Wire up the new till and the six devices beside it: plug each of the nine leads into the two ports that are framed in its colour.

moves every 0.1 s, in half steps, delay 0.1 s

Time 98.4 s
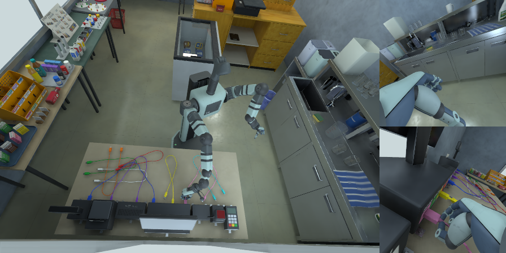C556 R525823311493590457401497510000t511532589i516545591m505538553r492536547e553752394 L682800438520591463412500452068t513510603i515411604m503447594r490442598e647700473

Lm502516468r501525458
Li499500500
Lr501499491
Lr501499496
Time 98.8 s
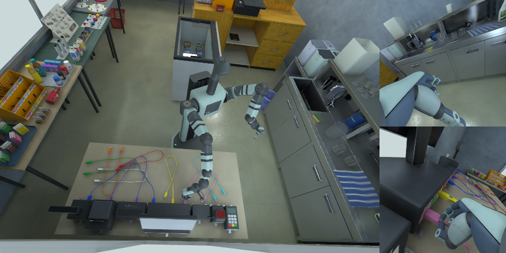C556 R525823311493590457401497510000t511532589i516545591m505538553r492536547e553752394 L682800438520591463412500452061t513511603i513411604m505463563r491467557e647700473

R505494487
R503496504
R500498510t505510496i503488493m500500501
R500498510t503501499i500498497m500499504r500499503
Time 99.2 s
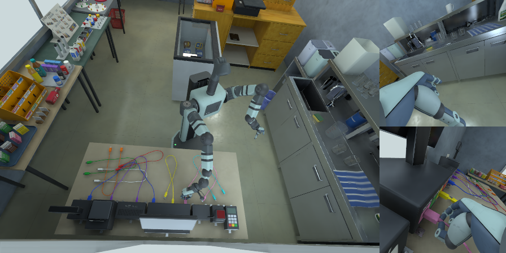C556 R525823312494589456400498509000t512532589i516545591m505538553r492536547e554748395 L682800437520591463412500452061t513511603i513411604m505463563r492466555e647700473

R502496508t502492502i499510500m500500505r500500505
Rt501488501i498515500m500499505r500498508
Rt500487501i498515500
Rt500493500i499508500m500500505
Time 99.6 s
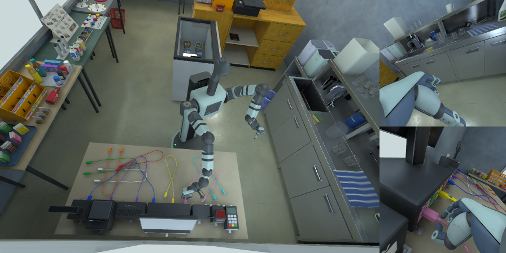C556 R525823312494590456400498509013t514521590i514558591m505536558r492534555e555747395 L682800437520591463412500452061t513511603i513411604m505463563r492466555e647700473

Rt500498500i500502500
hold
R502498502 L495500497500502500500t500497501i500503501
R509498502 L489502488500504500500t500493501i500507501
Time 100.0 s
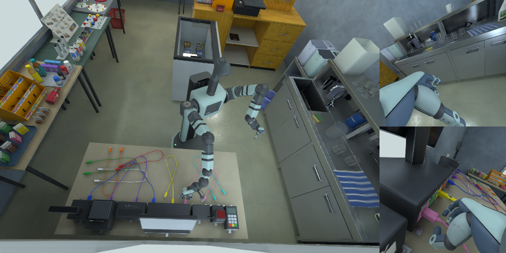C556 R526823312494590456400498509017t514519590i514560591m505537562r492534556e555747395 L682800437520591463412500453060t513510603i513412604m505463563r492466555e647700473

R511496504 L481504469498508498500t500491499i500510498
R505488505 L469508449496514499500t500490494i500510493
R500476512 L458512433496518499500t500489489i500509489
R501462522 L451514420496522499500t500489488i500509489
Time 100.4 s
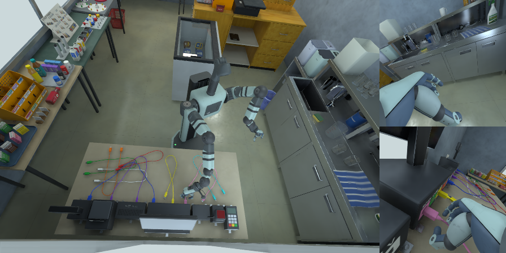C556 R527821313494590456400498509016t514519590i514560591m505537562r492534556e556745396 L675802426517590459408500461040t513497599i513426599m505463563r492466555e643702466

R505448536500498500500 L449514421496524499500t500490491i500509493
R511442553500494500500 L455512430496520499500t501490495i501510496
R519444570500486500500t499496500i499504500e535422550 L466508446498516498500t501490498i501510499
R523454581502480500500 L478504464498512498500t501490500i500505500
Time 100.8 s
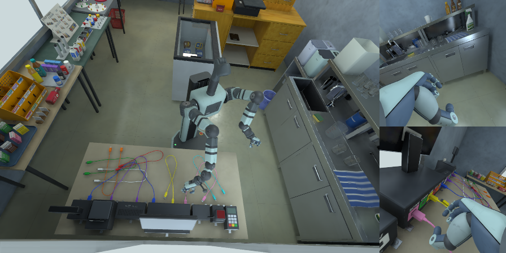C556 R529809324497589455400498503017t514519590i514560591m505537562r492534556e562728405 L665805409511589455403500476022t514485591i514438591m505463563r492466555e636707458

R526464588502474500500t500497500e516422558 L488502482i500505500
R532474594502466498500e497418554 L495500495498502500500t500498500i501503499
R534478595504462497500e482422549 Lt501492496i503514494m500500498r500500499
R534480593504464499500e470428543 Lt499505499i500502500m499500500r499500500
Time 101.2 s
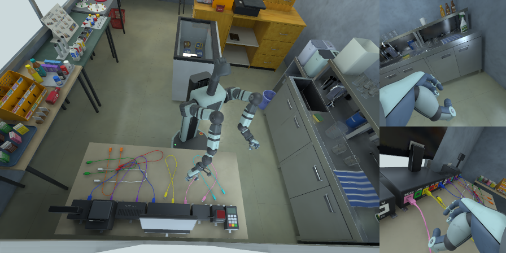C556 R536803344509590457402499479022t513516590i513564591m505537562r492534556e562710418 L664805407510588454402500479011t514478590i515445590m505463562r492466555e636708457

R530482588502466500500e462438534 Lt500502500m500500501r500500501
R528482578502468500500e461450527 Lt500501501i499499502m500500501r500500501
R523486561502476500500e470464521 Lt501485495i502513494m500500498r500500498
R514492540502484500500 Lt500500501i500499501m500500499r500501500
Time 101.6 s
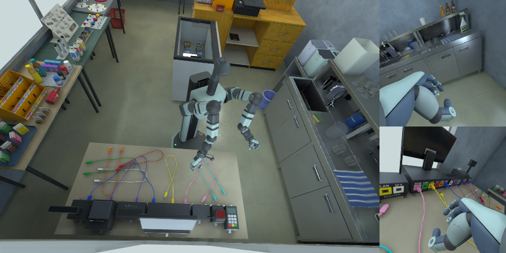C556 R543799361518590461410499456022t514516590i513564591m505537562r492534556e554698425 L664805407510588454402500479007t514476589i515449590m505463562r492466555e636708457

R507496523502492500500 Lt500499500i499498501r500501500
Lt500506503i498491504m500500501r500500501
Lt500503501m500500501
hold
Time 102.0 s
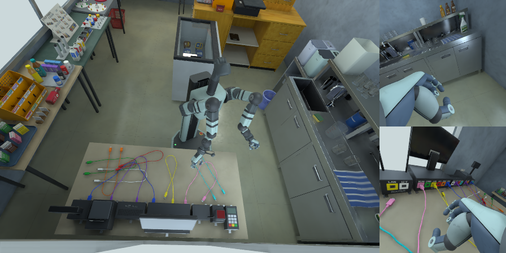C556 R544799363520591463412500453022t514516590i513564591m505537562r492534556e554696427 L664805407510588454402500479009t514476590i514445592m505463562r492466555e636708457

Li500499500
B500498499
B500492495
B501484490
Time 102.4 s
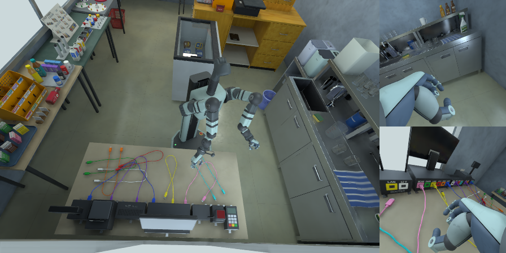C556 R542798363519591462411500454022t514516590i513564591m505537562r492534556e552696426 L663805406509588454402500479011t514477590i514444592m505463562r492466555e634708456

B501476485
B501467479
B501459474
B502453471
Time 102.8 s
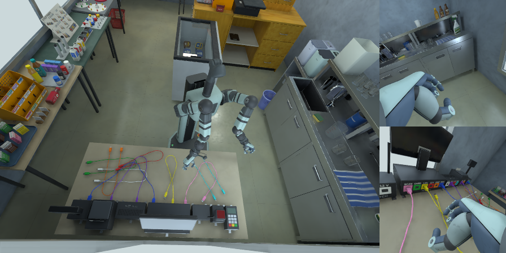C556 R521799357517591461409500459022t514516590i513564591m505537562r492534556e535697419 L644805392507588453401500485011t514477590i514444592m505463562r492466555e619708444

L496498501 B502449468
B501444464
B501439461
B501436460
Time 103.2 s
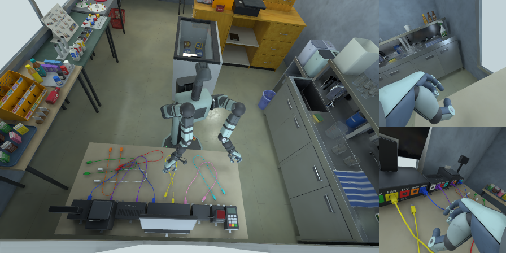C556 R485799350513591460405500470022t514516590i513564591m505537562r492534556e505696411 L611805371501588453400500496011t514477590i514444592m505463562r492466555e591708426

B501435459
B501434458
B501435458
B501437460
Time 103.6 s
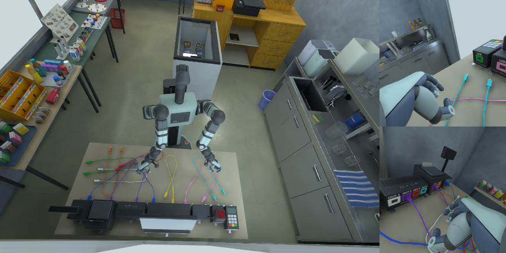C556 R439799347508591459402500482022t514516590i513564591m505537562r492534556e468696404 L566805352496588453400500509011t514477590i514444592m505463562r492466555e555708409

B501439462
B501442464
B501448466
B501453470
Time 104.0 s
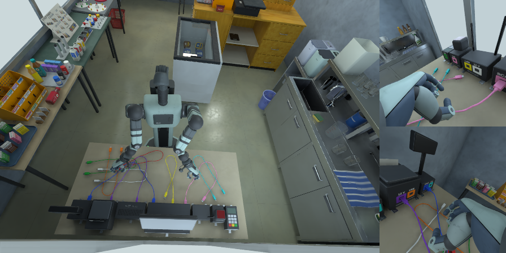C556 R399799349503591458400500494022t514516590i513564591m505537562r492534556e434696403 L526805339491588454402500521011t514477590i514444592m505463562r492466555e522708397

B501459474
B501466479
B501474483
B501482489
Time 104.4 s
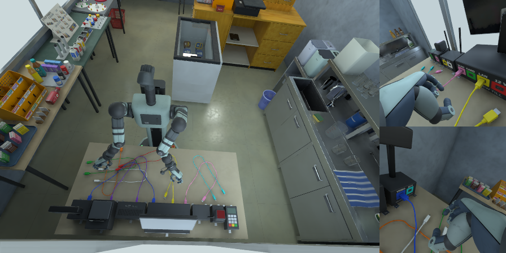C556 R375799353500591458400500500022t514516590i513564591m505537562r492534556e415696404 L501805334488588455404500527011t514477590i514444592m505463562r492466555e501708392

B501490494
hold
hold
hold
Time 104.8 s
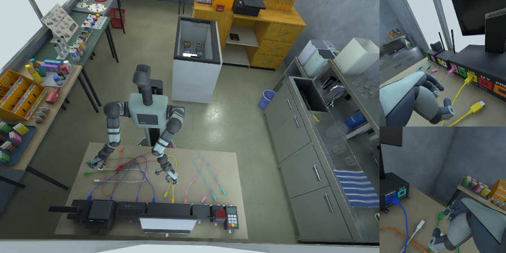C556 R372799353499591458400500501022t514516590i513564591m505537562r492534556e411696404 L498805334487588455404500528011t514477590i514444592m505463562r492466555e498708392

hold
hold
hold
hold
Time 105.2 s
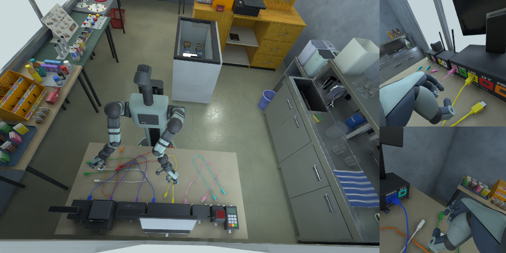C556 R372799353499591458400500502022t514516590i513564591m505537562r492534556e411696404 L498805334487588455404500528011t514477590i514444592m505463562r492466555e498708392

hold
L498510498t500501500
L493524493
L485544485498500500500
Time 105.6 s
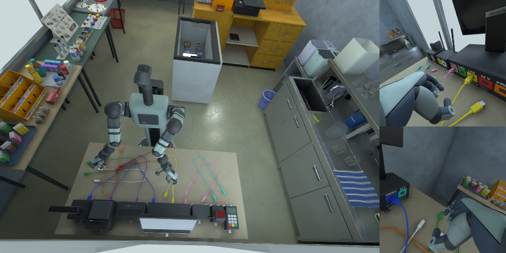C556 R372799353499591458400500502022t514516590i513564591m505537562r492534556e411696404 L498807333487588455404500528011t514478590i514444592m505463562r492466555e497708391

L479558480496502501500
L477566478
L479568478
L482562481498500500500
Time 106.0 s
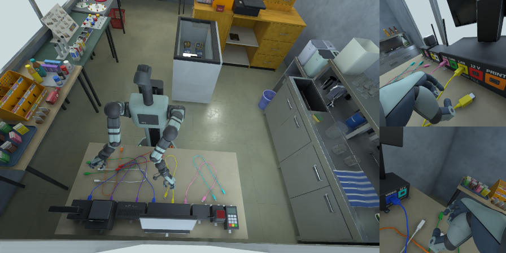C556 R372799353499591458400500502022t514516590i513564591m505537562r492534556e411696404 L492822327486588454404500529012t514478590i514444592m505463562r492466555e491723383

L487550486
L493532493498502500500
L498518498
hold
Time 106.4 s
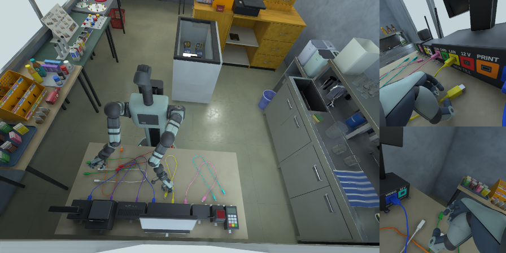C556 R372799353499591458400500502022t514516590i513564591m505537562r492534556e411696404 L490831325485587453405500530012t514478590i514444592m505463562r492466555e488731381

hold
hold
hold
L505504503
L509510502
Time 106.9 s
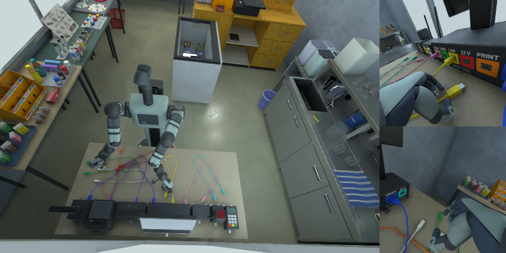C556 R372799353499591458400500502022t514516590i513564591m505537562r492534556e411696404 L490831325485587453405500530012t514478590i514444592m505463562r492466555e488731381

L507512503
L502512502
L500510502i500499500
L500506502
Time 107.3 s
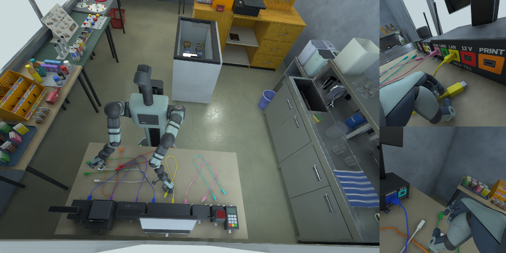C556 R372799353499591458400500502022t514516590i513564591m505537562r492534556e411696404 L492834325485587453405500530012t514478590i515444592m505463562r492466555e488734380

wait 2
Li499499500
hold
Lt500499500i500501500
Lt500495500i500505500
L500502502
Li501505500
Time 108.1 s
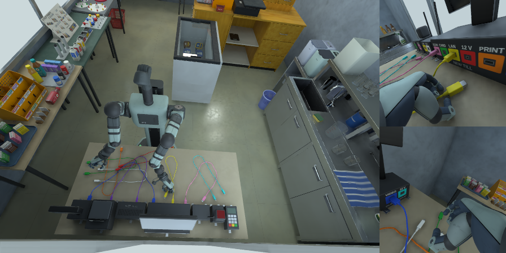C556 R372799353499591458400500502022t514516590i513564591m505537562r492534556e411696404 L492834325485587453405500530009t515476590i515446591m505463562r492466555e488734380

Li501505500
Li501505500
Lt499499500i500505500
Lt499498500i500505500
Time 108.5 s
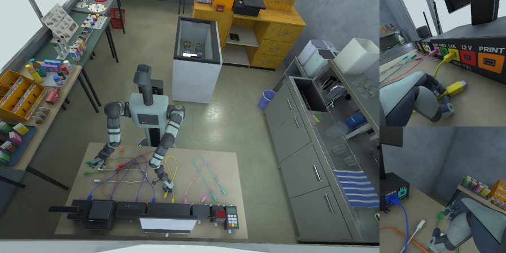C556 R372799353499591458400500502022t514516590i513564591m505537562r492534556e411696404 L491834325485587453405500530003t515473590i516451592m505463562r492466555e488734380

Lt499497500i500505500
Lt500496501i501505500
Lt500501500i500501500
Lt500496499i501504498m500500499
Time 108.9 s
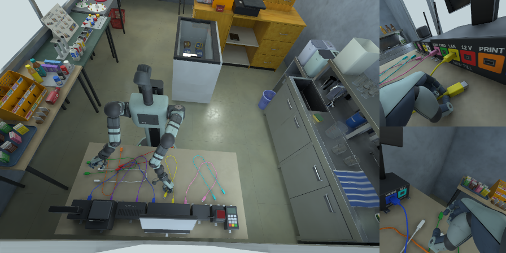C556 R372799353499591458400500502022t514516590i513564591m505537562r492534556e411696404 L492834325485587453405500530000t515471591i516455592m505463562r492466555e488734380

Lt500492496i501508495m500500497r500500498
Lt501489495i502510494
Lm500500497r500500497
L501492504m500500497
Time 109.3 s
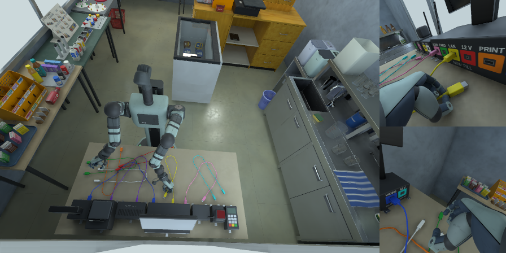C556 R372799353499591458400500502022t514516590i513564591m505537562r492534556e411696404 L492834325485587453405500530000t515470590i516456591m505463560r492466554e488734380

L501482504r500500498
L500468502t500493497i501507496m500500497r500500498
L500460502t500496499i501504498r500500498
L500464502m500500498r500500498
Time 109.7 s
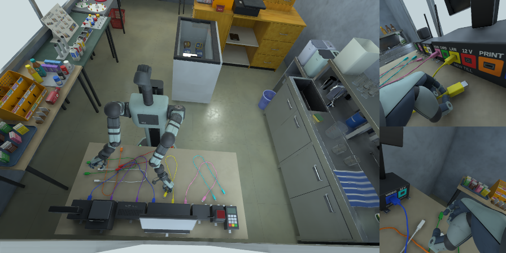C556 R372799353499591458400500502022t514516590i513564591m505537562r492534556e411696404 L491830325485587453405500530000t515470590i517456592m505463556r492466551e489729381

L500474502i500505497m500500498r500500498
L500488502t501495498m500499498r500499498
hold
L500498500
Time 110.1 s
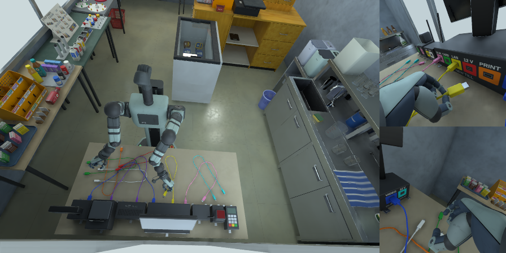C556 R372799353499591458400500502022t514516590i513564591m505537562r492534556e411696404 L492825325485587453405500530000t514470590i516456592m505463554r492466549e490726382

hold
L500496502r500499499
L505486503
L511474504500498500500
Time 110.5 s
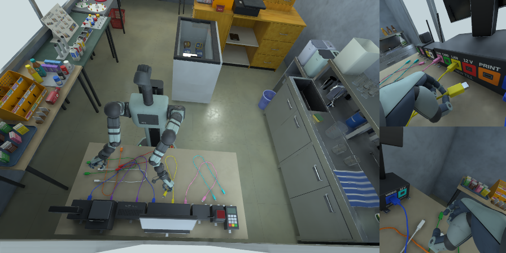C556 R372799353499591458400500502022t514516590i513564591m505537562r492534556e411696404 L492825325485587453405500530000t514470590i516456592m505462553r492465548e490725383

L519456504500496500500
L530440506500496500500
L544436507500494500500
L559442508500492500500
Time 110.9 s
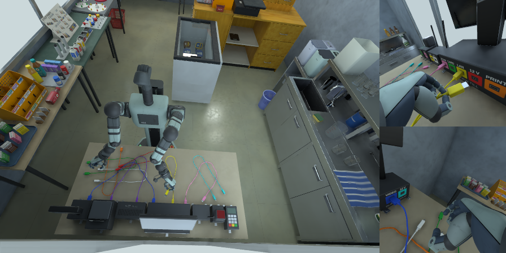C556 R372799353499591458400500502022t514516590i513564591m505537562r492534556e411696404 L497814326487587452404500527000t514470590i516456592m505462553r492464547e496715386

L575464509500490500500
L588484510500488500500
L596498511498486500500
L600504512498486500500
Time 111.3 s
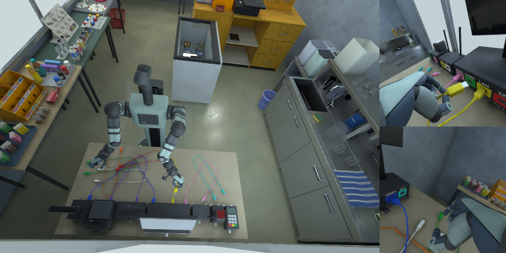C556 R372799353499591458400500501022t514516590i513564591m505537562r492534556e411696404 L515807327491587451402500519000t514470590i516456592m505462553r492464547e508711389

L602506511500486500500
L600506510500486500500
L593510507500486502500
L584518503500484502500
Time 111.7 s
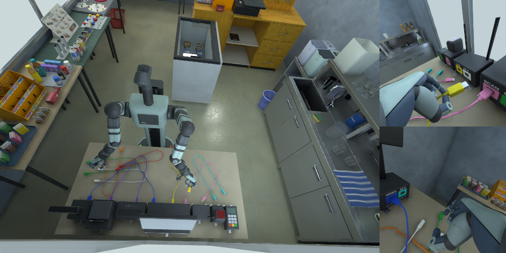C556 R372799353499591458400500501022t514516590i513564591m505537562r492534556e411696404 L537809329496587450400500508000t514470590i516456592m505462553r492464547e521712391

L572528493501484504500
L556536484501484506500
L542542477501484506500
L529544474502484508500
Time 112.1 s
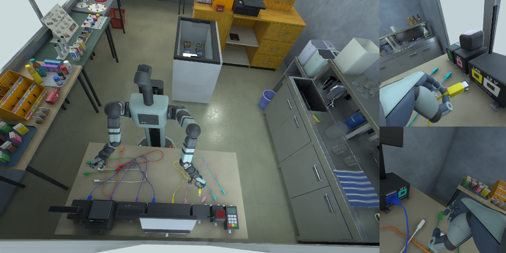C556 R372799353499591458400500502022t514516590i513564591m505537562r492534556e411696404 L553816327499587451400496496000t514470590i516456592m505462553r492464547e527720388

L519536474501488506500
L511524475501492504500
L504512479500496502500
L501504484
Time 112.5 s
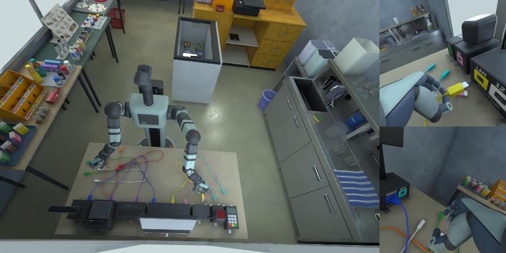C556 R372799353499591458400500502022t514516590i513564591m505537562r492534556e411696404 L557824321499588452401492488000t514470590i516456592m505462553r492464547e527728384

L500500488
L498498490
L499498494
L498498498
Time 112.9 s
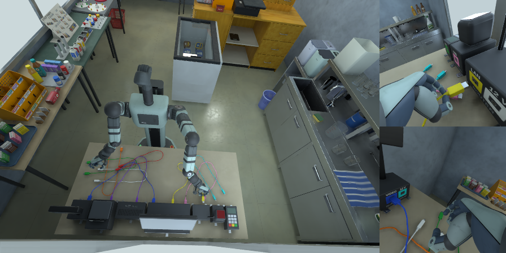C556 R372799353499591458400500502022t514516590i513564591m505537562r492534556e411696404 L557825318499588452401492487000t514470590i516456592m505462553r492464547e526730383

hold
L498496500
hold
hold
hold
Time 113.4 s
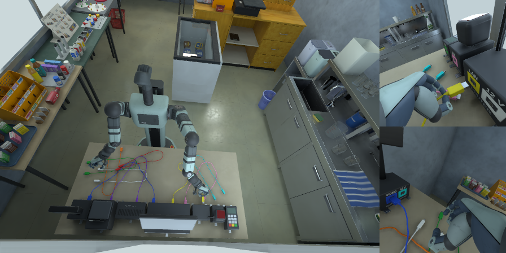C556 R372799353499591458400500502022t514516590i513564591m505537562r492534556e411696404 L557825317499588452401492488000t514470590i516456592m505462553r492464547e526730383

hold
hold
L499498504
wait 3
L501496496498504498500
L502496491498506498500
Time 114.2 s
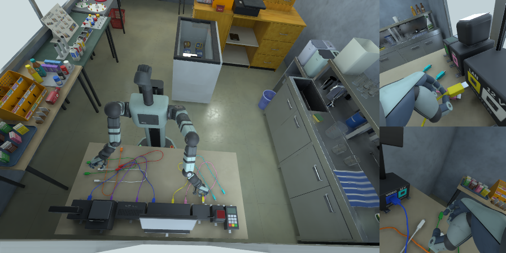C556 R372799353499591458400500502022t514516590i513564591m505537562r492534556e411696404 L557825317499588452401492488000t514470590i516456592m505462553r492464547e526730383

L500498492498504498500
L498498492
L498498492
L498498492500502500500
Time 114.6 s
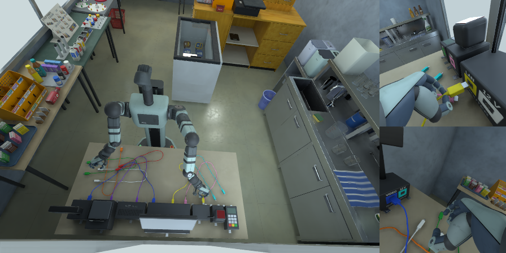C556 R372799353499591458400500502022t514516590i513564591m505537562r492534556e411696404 L557824315498587450401493491000t514470590i516456592m505462553r492464547e525731382

L498498490500506500500
L498496490500510500500
hold
Lt501494497i501507496
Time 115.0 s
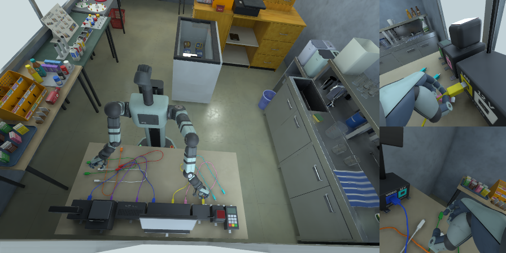C556 R372799354499591458400500501022t514516590i513564591m505537562r492534556e411696404 L557824313496587451400493495000t514470590i516456592m505462553r492464547e526732383

Lt501493497
Lt502492496i502508495m500500499
Lt502489495i502510493
L496496493t503486493i503513491
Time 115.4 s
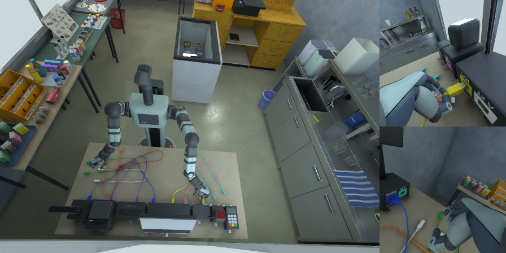C556 R372799353499591458400500501022t514516590i513564591m505537562r492534556e411696404 L557824313496587451400493495000t514470590i516456592m505462553r492464547e526732383

L496496489
L493494487
L491496488
L493496485
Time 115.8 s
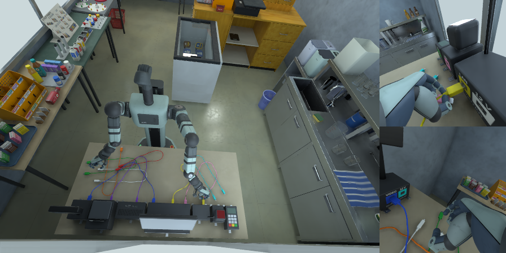C556 R372799353499591458400500501022t514516590i513564591m505537562r492534556e411696404 L557824312496587451400493495000t514469590i516456591m505462553r492464547e525732382

L492494481
L492494479
L489494478
L489494476
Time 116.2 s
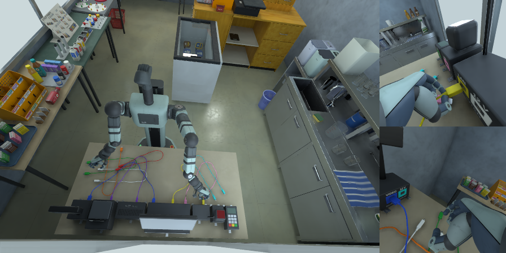C556 R372798354499591458400500501022t514516590i513564591m505537562r492534556e411697404 L557824311496587452400493495000t513469589i516456591m505462553r492464547e524734382

L490494473
L492494479
hold
hold
